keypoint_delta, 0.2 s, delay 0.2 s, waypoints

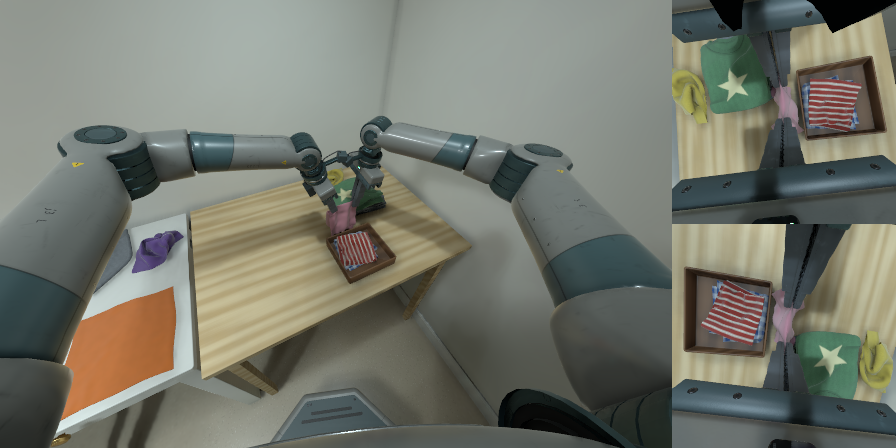R 66 522 593, -16 99 5, -43 -12 89, 3. L -11 515 556, 26 93 25, 45 11 -88, 2. Base. Camera 659, 0 73 68, 100 0 0

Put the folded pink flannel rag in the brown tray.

R521505465501500493498500502 L521506462501500499497498507 B500500500
